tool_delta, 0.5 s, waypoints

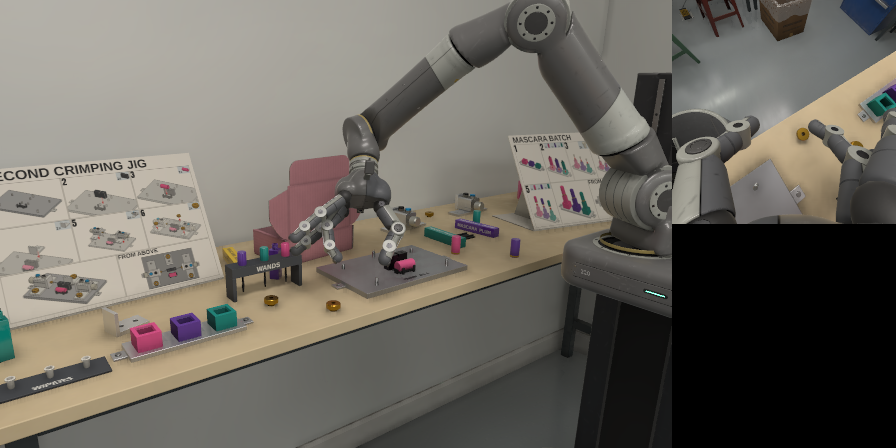R 48 320 950, -5 74 -67, -100 -6 1, 67, tips 0 -46 175, 30 125 157, 0 44 178, -30 125 157. Base. Camera 1283, 0 27 96, 100 0 0

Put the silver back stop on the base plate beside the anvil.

R500501501500500500501t500499500i500500500m500500500r500499501 B622500498
